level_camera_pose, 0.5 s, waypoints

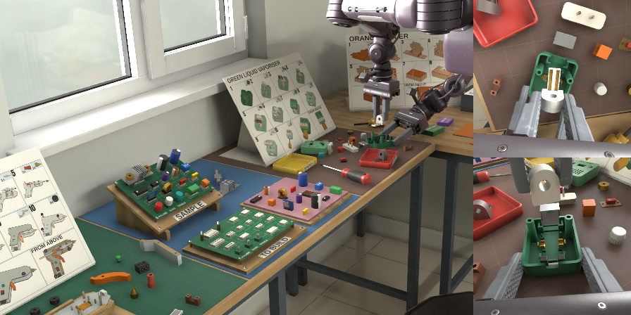R 456 720 1990, -81 44 -38, -42 1 91, 65. L 424 636 1975, 0 100 0, -59 0 81, 25. Base. Camera 1478, -2 36 93, 100 6 0
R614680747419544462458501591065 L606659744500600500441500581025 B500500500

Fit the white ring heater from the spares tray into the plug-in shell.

R614680747419546463459500591056 L610665746501600500458500591000
